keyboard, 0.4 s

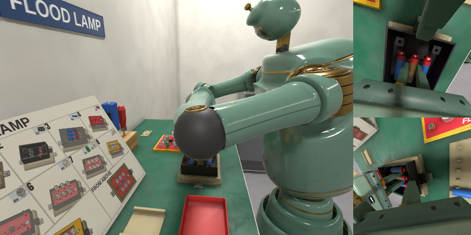R 86 294 696, -11 81 -58, 14 59 79, 0. L 72 331 613, 1 100 0, 98 -1 -18, 20. Base. Camera 1137, -1 27 96, 100 3 0

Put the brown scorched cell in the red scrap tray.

L> r4 x20
